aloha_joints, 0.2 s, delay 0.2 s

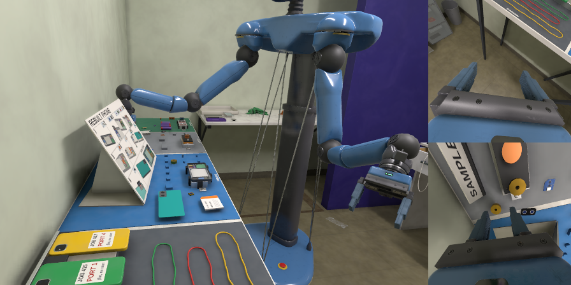R joints 20 45 60 0 -102 -74, 656 -425 57, 5 -1 -100, -81 58 -5, 44. L joints 61 10 108 40 -87 132, 441 576 84, 76 5 -64, 7 -100 0, 94. Torso joints 649. Base. Camera 1156 746 438, -64 -71 -29, -75 66 4
[1.071, 0.177, 1.884, 0.704, -1.513, 2.300, 1.00, 0.350, 0.792, 1.047, 0.004, -1.784, -1.295, 0.47, 0.649, 0.000, 0.000, 0.000]

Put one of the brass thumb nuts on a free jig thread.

[1.071, 0.177, 1.884, 0.704, -1.513, 2.300, 1.00, 0.353, 0.895, 0.828, 0.002, -1.724, -1.386, 0.47, 0.649, 0.000, 0.000, 0.000]
